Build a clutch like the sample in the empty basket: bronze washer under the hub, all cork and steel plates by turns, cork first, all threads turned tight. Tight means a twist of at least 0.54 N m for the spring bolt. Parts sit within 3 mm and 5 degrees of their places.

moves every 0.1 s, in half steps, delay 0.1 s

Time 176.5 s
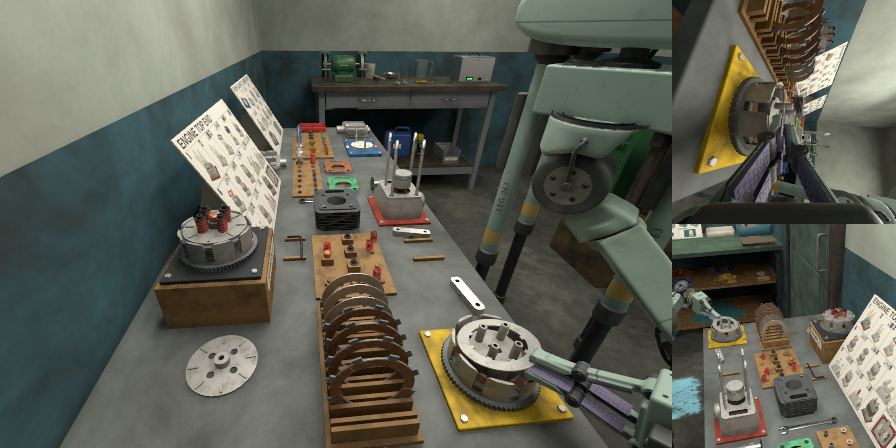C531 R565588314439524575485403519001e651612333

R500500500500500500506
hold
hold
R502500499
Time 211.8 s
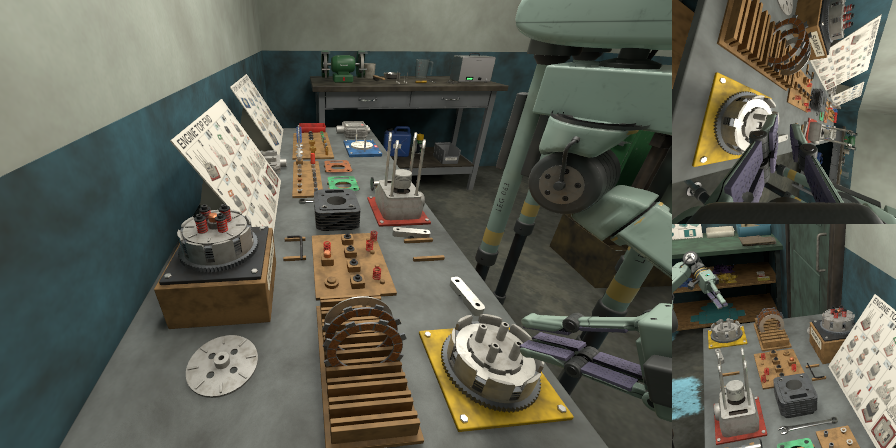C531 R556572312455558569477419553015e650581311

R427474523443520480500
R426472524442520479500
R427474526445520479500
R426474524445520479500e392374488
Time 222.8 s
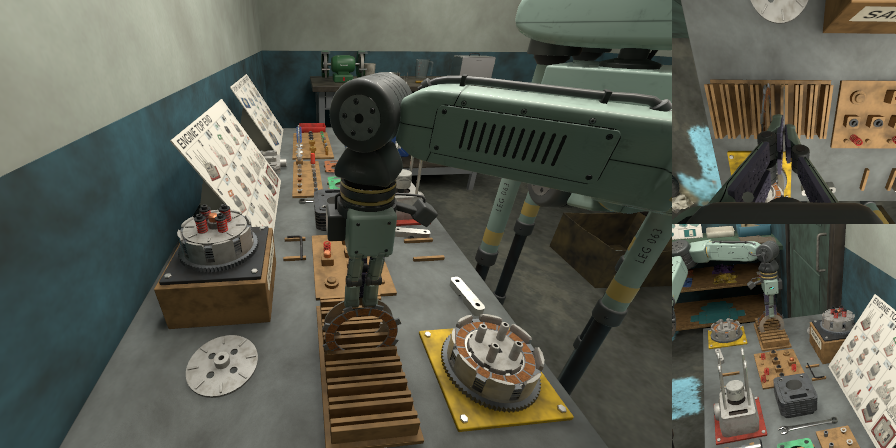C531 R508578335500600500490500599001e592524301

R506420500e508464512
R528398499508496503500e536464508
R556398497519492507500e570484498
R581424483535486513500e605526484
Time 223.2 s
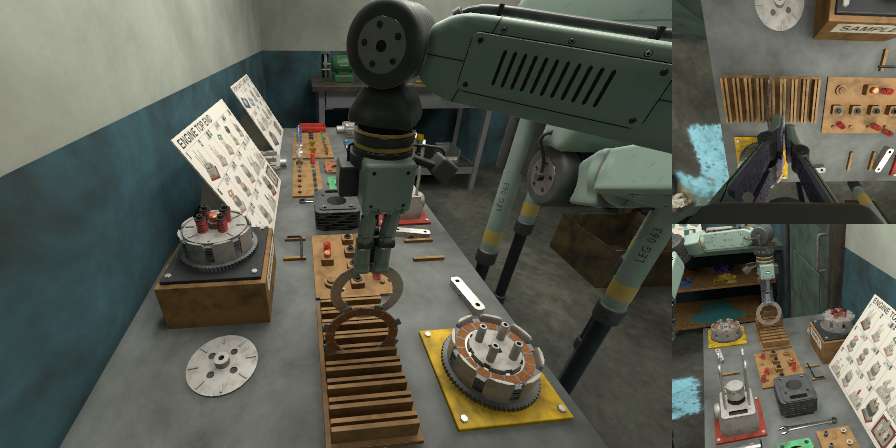C531 R512560335497600504488495599001e595518302

R594452472547482518500e634568477
R594488459557480520500e643608480
R586516455561478522500e635634492
R581532457562478523500e627646510
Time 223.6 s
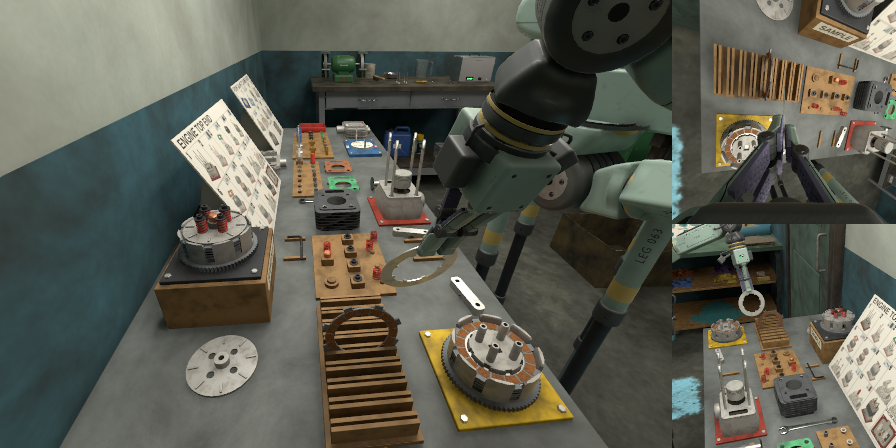C531 R532553328480591537478459589001e622531299

R581536459559478523500
R581538462558478521500
R578540465558478521500
R576542469556478523500e572636575
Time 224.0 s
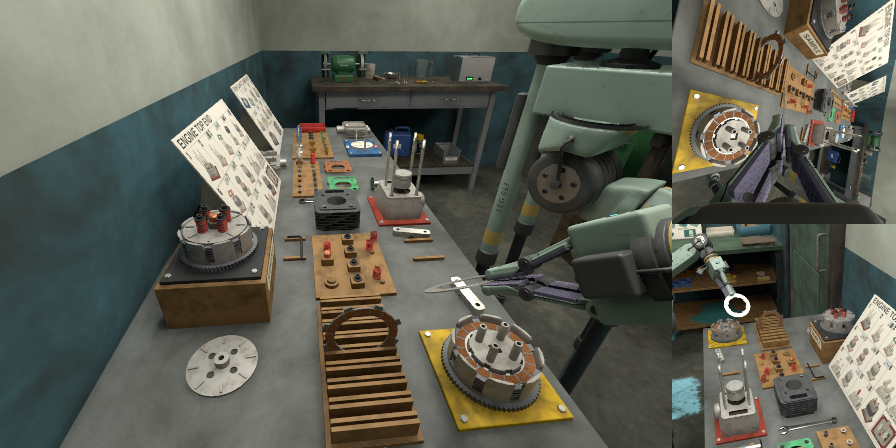C531 R549560320457561566476422557001e647563305

R572544473552480521500e558622582
R557552480541486514500e537600574
R536560487529492509500e520578560
R516562494514496504500
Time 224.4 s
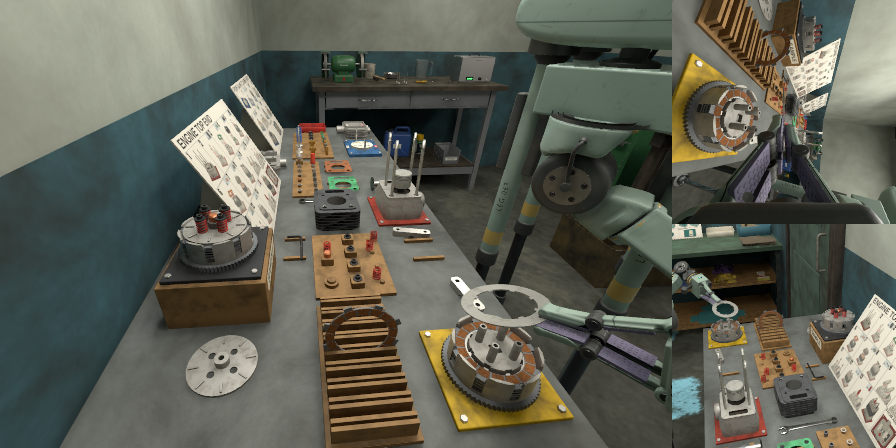C531 R563571315440528575484404523001e660590322

R504554499
R500532500
R500512500
hold
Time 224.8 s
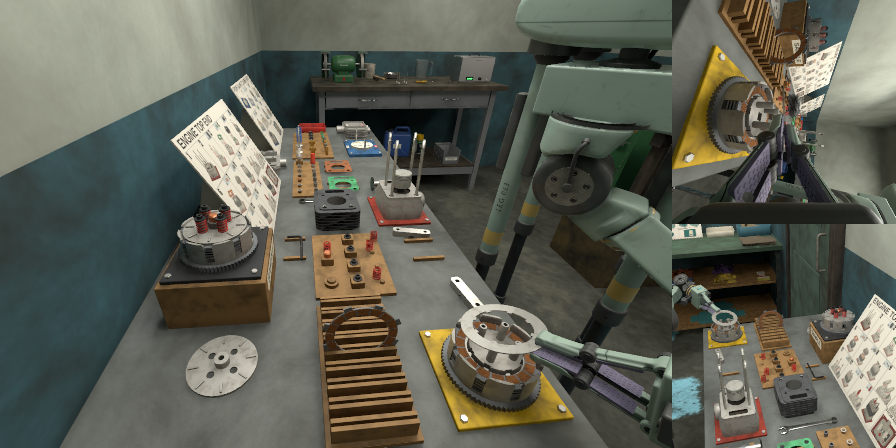C531 R564580314439525575485403519001e660599328

hold
R499514498501500502500
R500530497
R500534497
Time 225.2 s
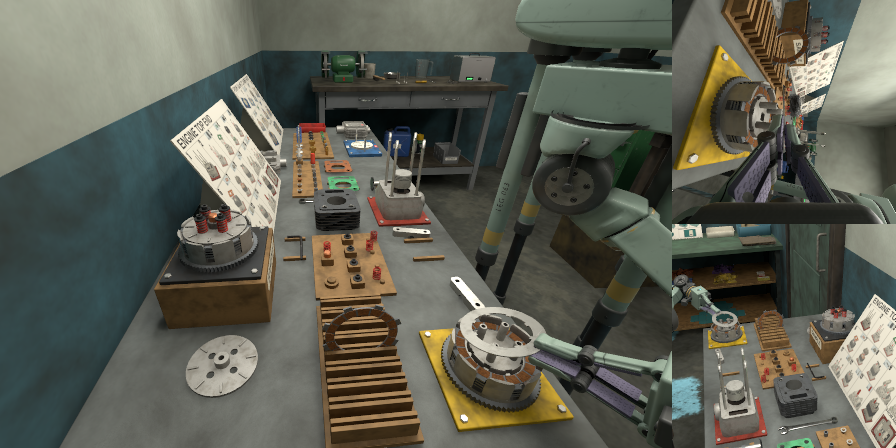C531 R564583314439524576485403519001e660600328

R500530500e501510510
R500518500
hold
hold
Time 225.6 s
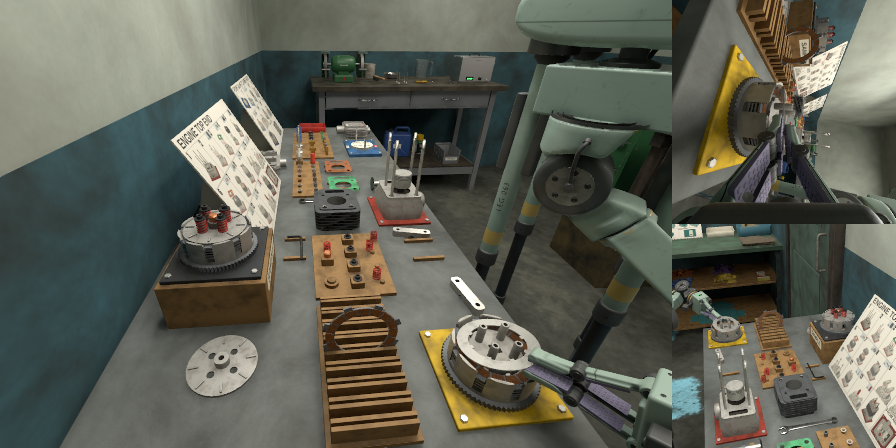C531 R564588314439524576485403519001e659603331

R500500500
R500500500500500500510
R500500500500500500506
hold
hold
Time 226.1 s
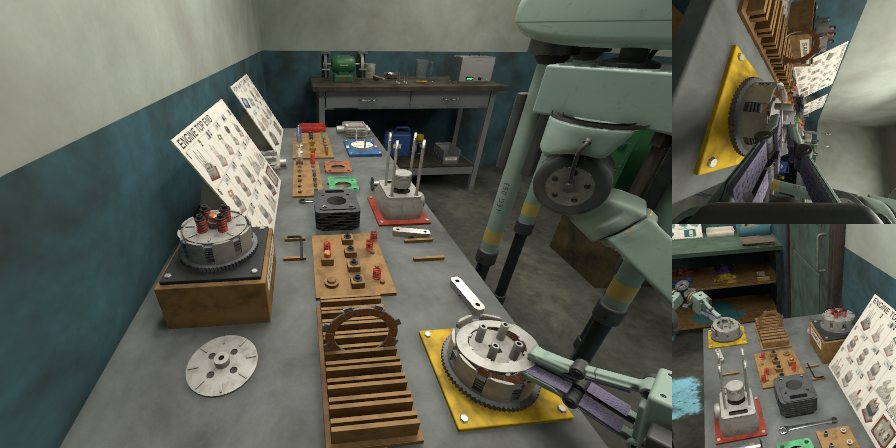C531 R564588314439525576485403519011e659602330

R502500499
R508498493
R514496485
R516494481
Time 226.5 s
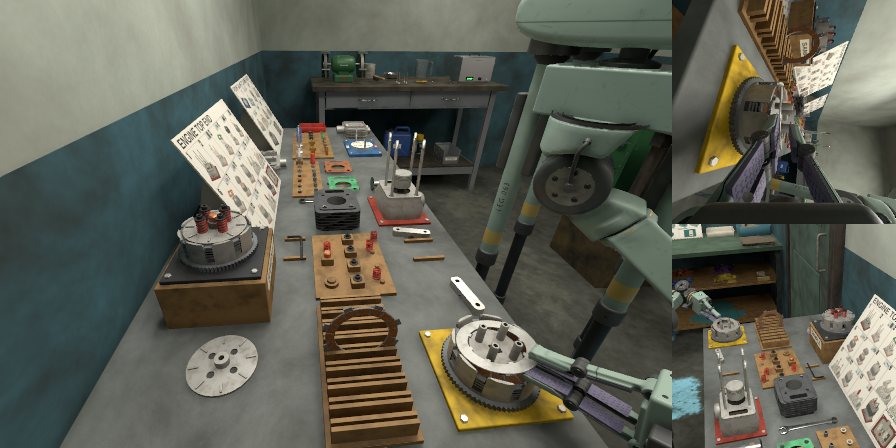C531 R565588313439524576485403519012e659602330

R516490481
R511484485
R506482492
R503488497
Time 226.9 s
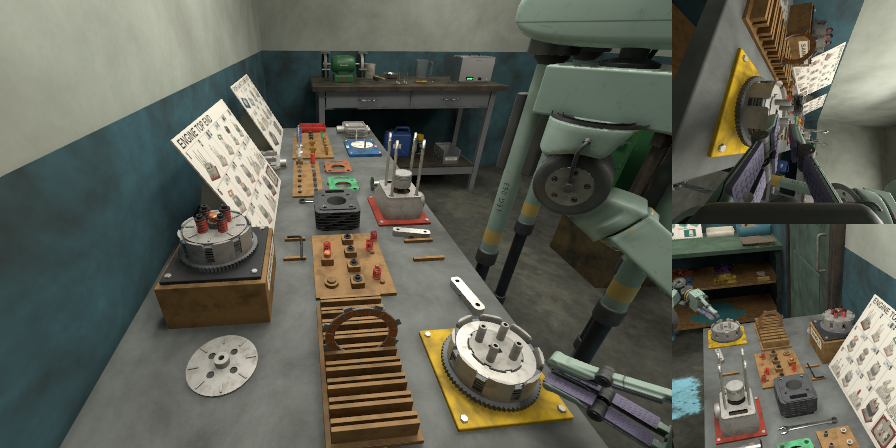C531 R568585309439524576485403519012e660600329

R502496499
hold
hold
R491468502493502498503e501472480
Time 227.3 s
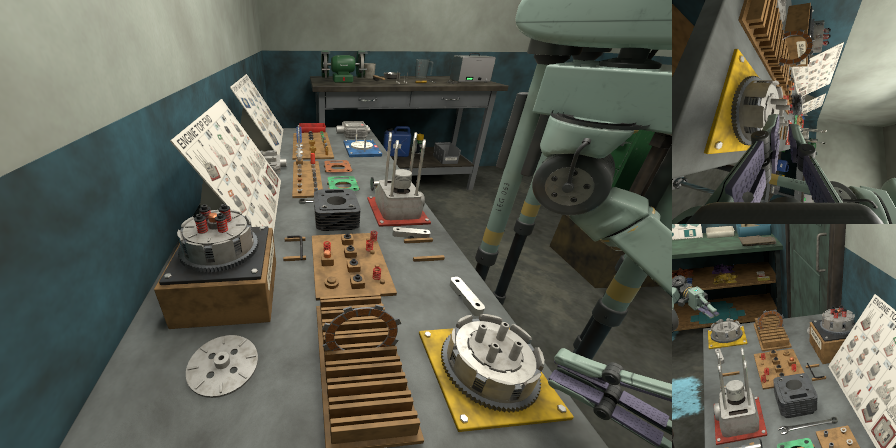C531 R569584309439525576485403519012e660599328

R480438507484506493503e498442457
R456444519467514486503e485418436
R435464532452520481500
R423474537445522479500
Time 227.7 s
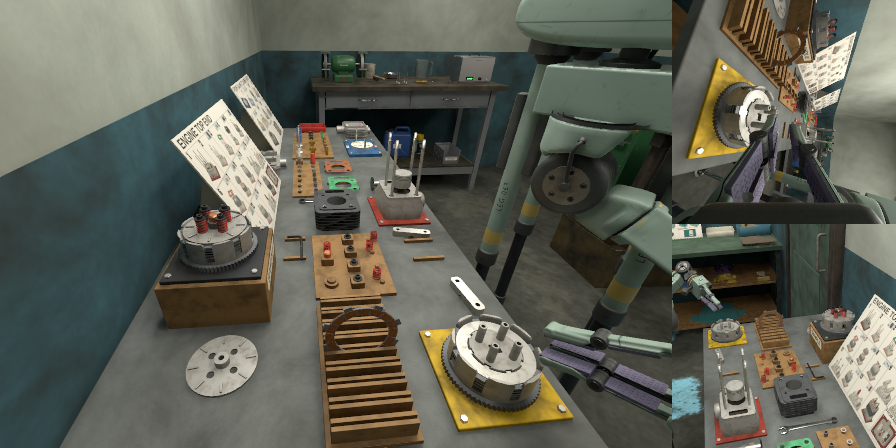C531 R562574312448543574480410538015e659588320

R425474535442522479500
R425474535442520479500e427376436
R425474533445520479500e418370447
R425472533445522479500e401370458
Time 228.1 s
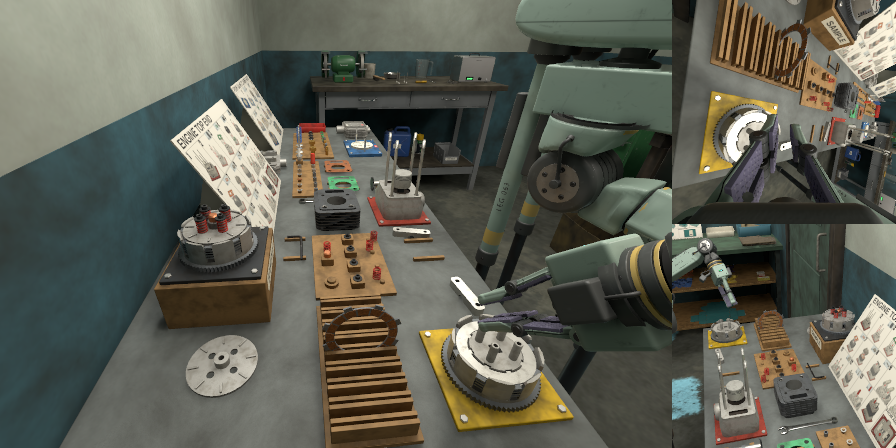C531 R545568319469578554476438575015e645564304

R424472534442522479500e389372472
R425472533443520480500e379372491
R424476531446520480500e372380507
R418494521457516484500e378414515
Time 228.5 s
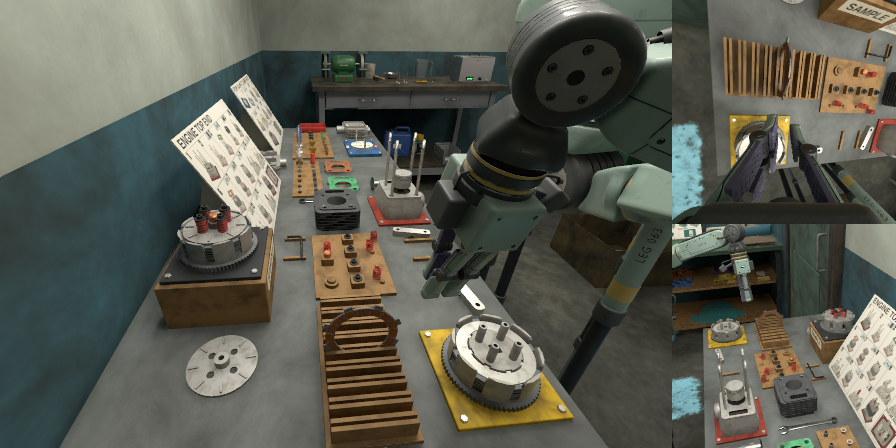C531 R528562326491598519484480597015e621535298

R413516512470510489500e388450517
R423532503485504495500e416486509
R442534497494502500500e447506503
R470522496
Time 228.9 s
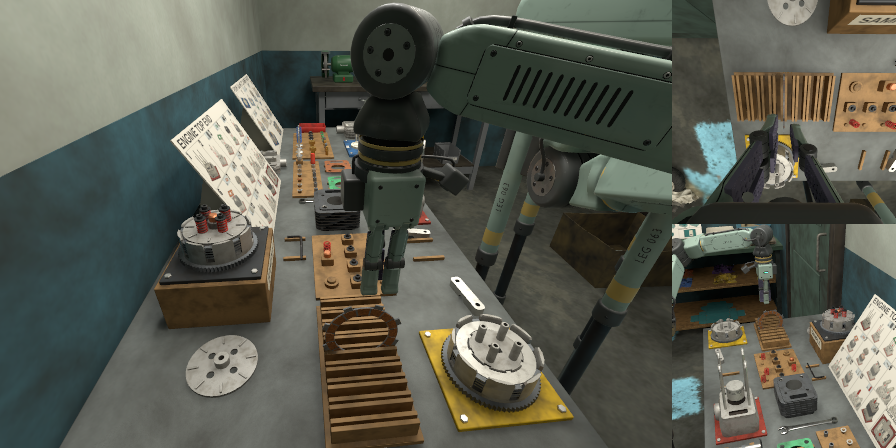C531 R511565329500600500490500599015e596522301

R492510497
hold
hold
R500500500
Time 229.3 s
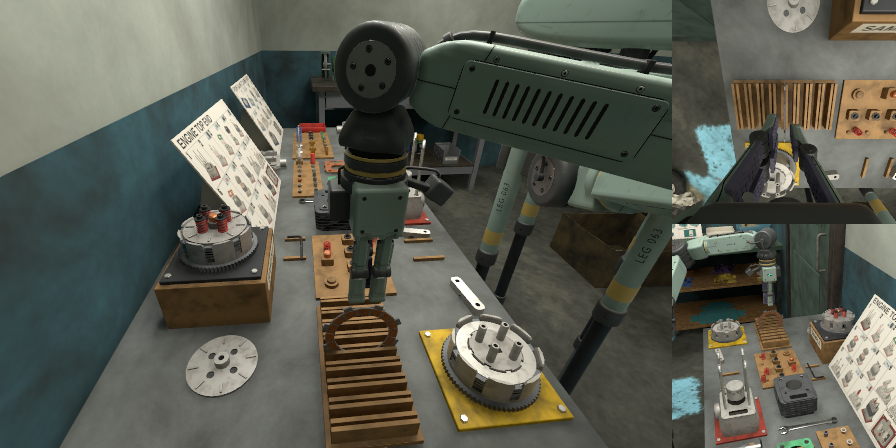C531 R509567328500600500490500600015e593523301

hold
R500510500
R501530502
R501542502502498499500
R498542501
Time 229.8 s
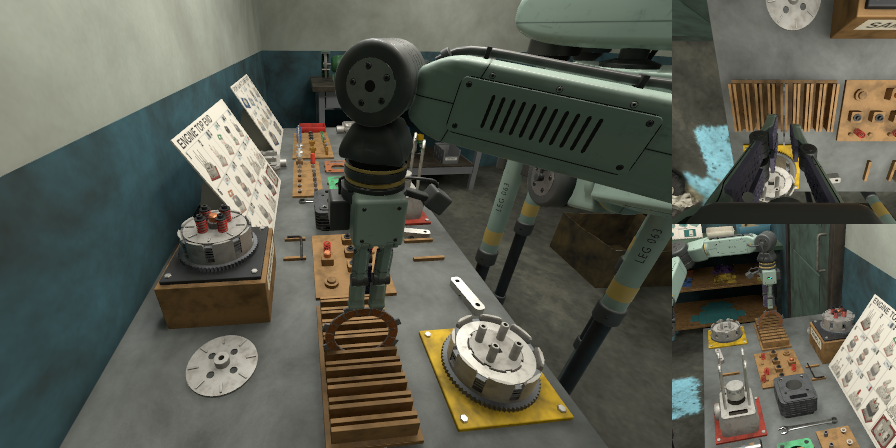C531 R509572328500600500490500599015e593525300

R498530501
hold
hold
hold
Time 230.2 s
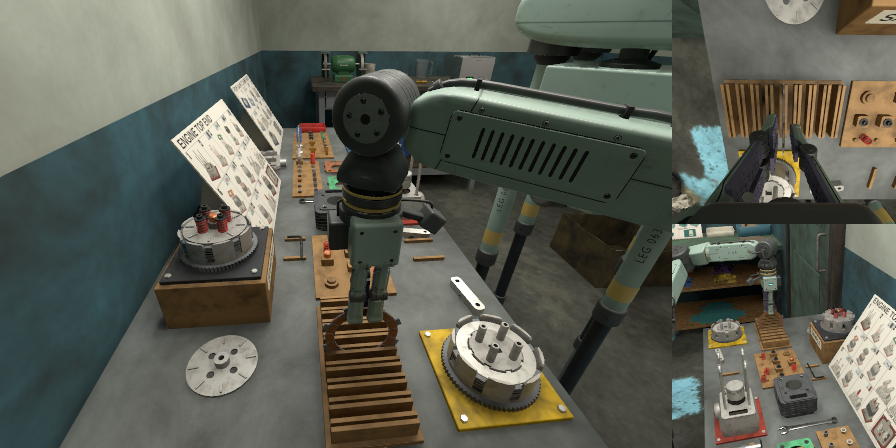C531 R509577328500600501489499599015e593528299

R500500500500500500485
hold
hold
hold
hold
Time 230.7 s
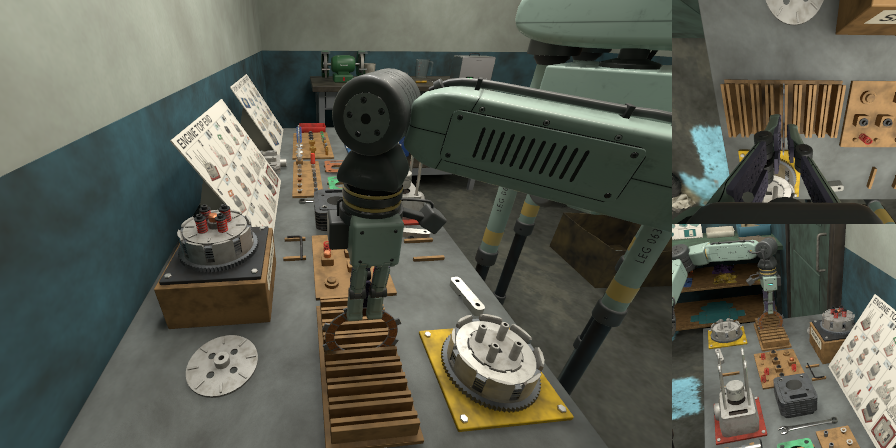C531 R509577328500600501489499599003e593528299

hold
R500478500e504482505
R502440499
R516408497504500502500
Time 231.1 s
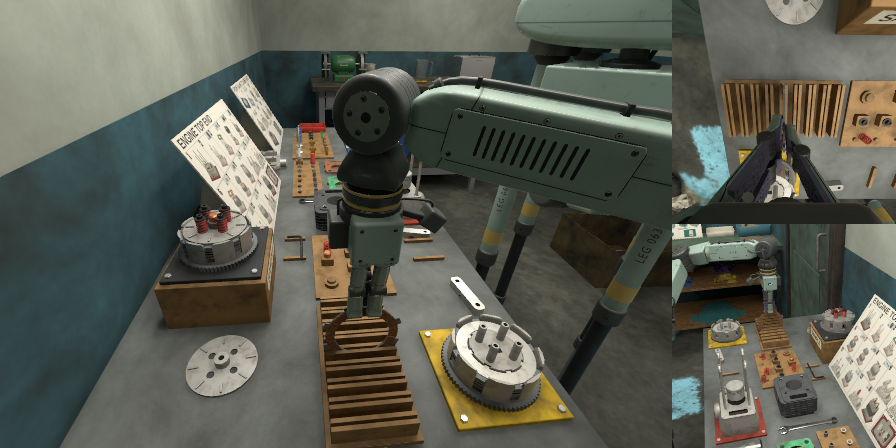C531 R509575328500600501489499599003e593527299

R539398496514498504500
R566408488528494508500e574498494
R587434481542490512500e605530487
R594468472553486515500
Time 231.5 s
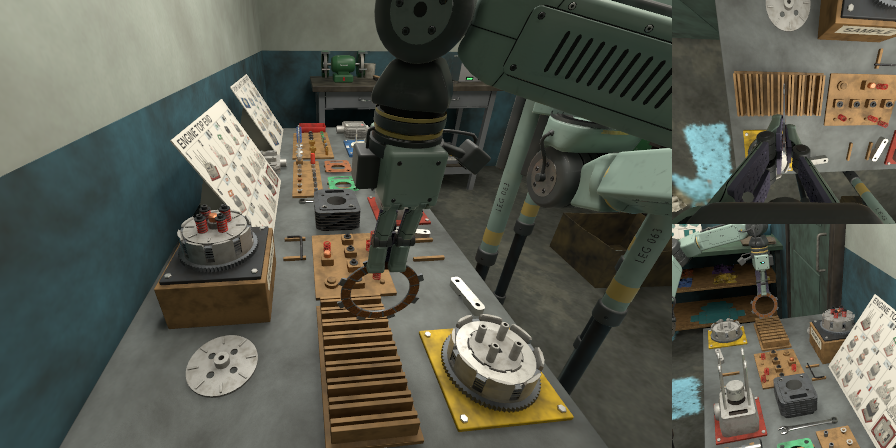C531 R516555327496599511488489599003e602523300

R586506465558486516500
R579530463563486515500
R578540465564484516500e600636509
R578542468562484517500e590632525
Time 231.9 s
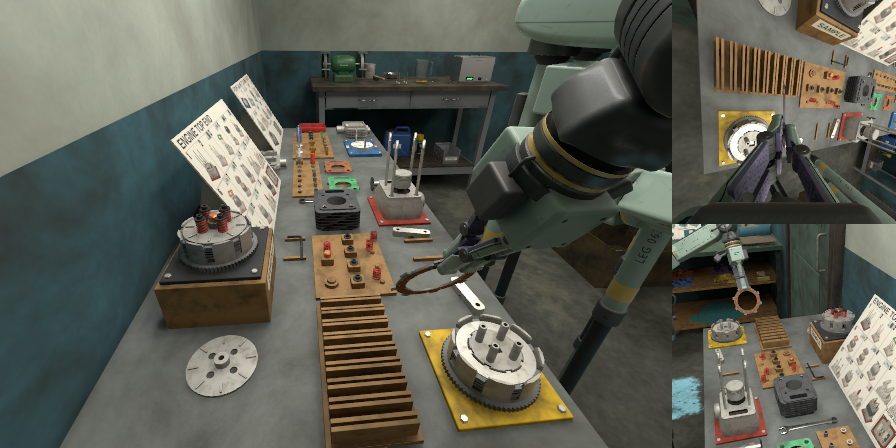C531 R535553321481585549482448583003e627544297

R576544472561486516500e581632539
R574546473560486517500e569630549
R570544477557488517500e554620557
R561550485549490514500e542604559
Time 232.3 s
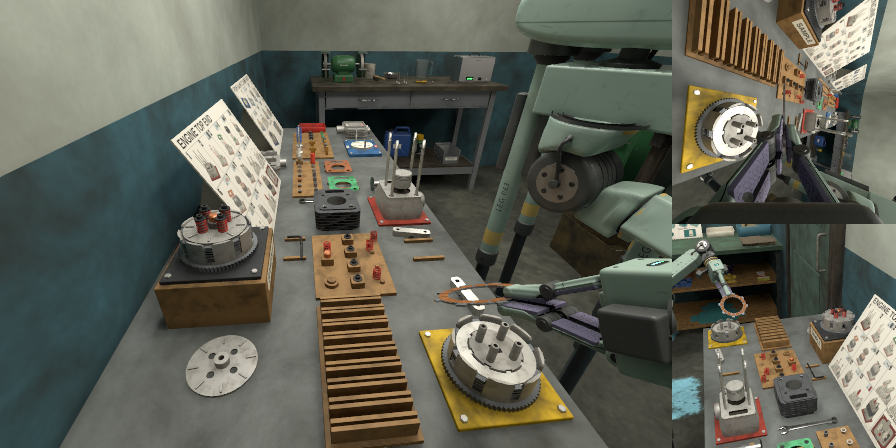C531 R552563314463551578484414548003e645574306

R545560491535492510500
R525562495520496504500
R509560498
R500544500502500499500
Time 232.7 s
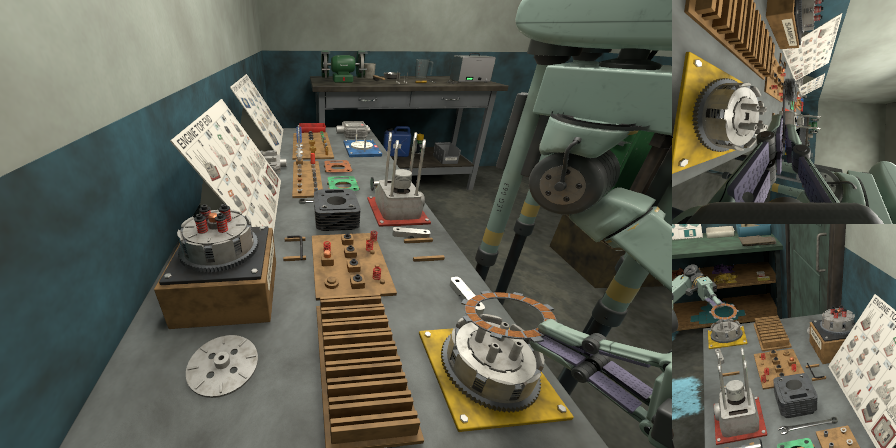C531 R562575312454524586489403522003e652593317

R498520501
hold
R500500500
hold
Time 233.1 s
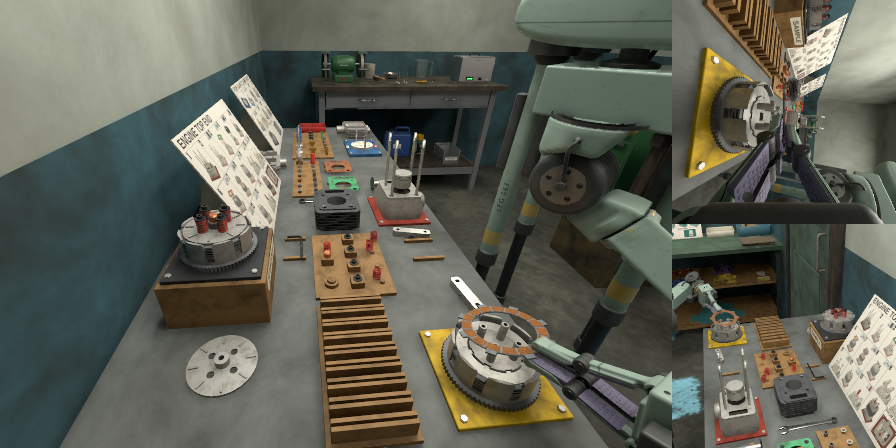C531 R562581312454524586489403521003e651597319

R500506500
R500520500
R500530500e502510509
R500532500
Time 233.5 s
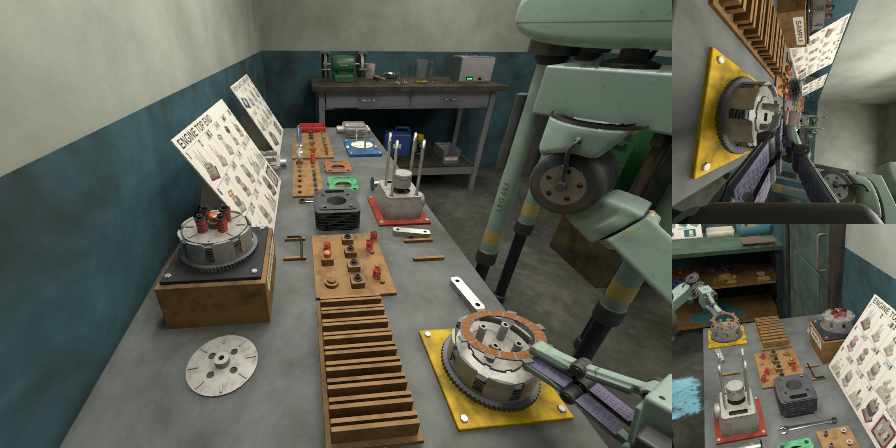C531 R562584312454524586489403521003e651598320

R500524500
hold
R500502500
hold
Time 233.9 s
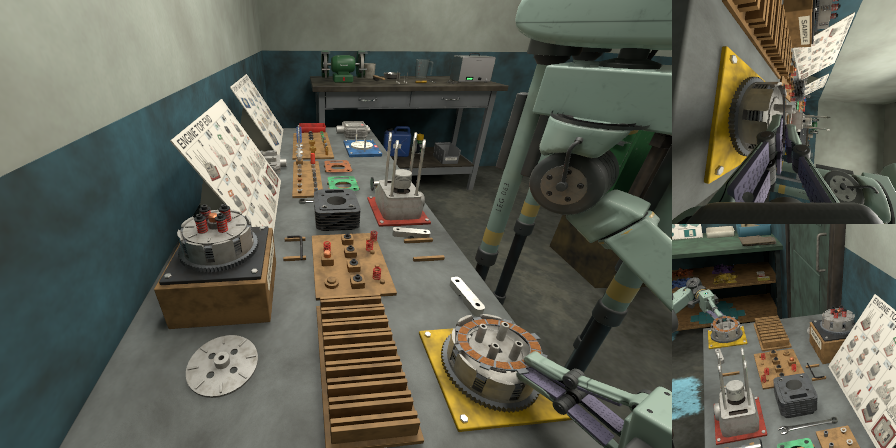C531 R562588312454524586489403521003e651600321

hold
R500500500500500500510
R500500500500500500506
hold
hold
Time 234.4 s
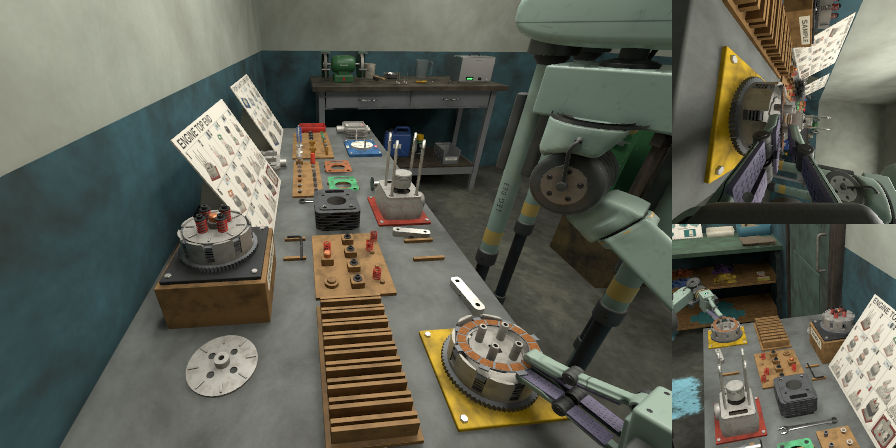C531 R562588312454524586489403521012e651600321

R503498495
R508496488
R510494481
R512492477498498501500
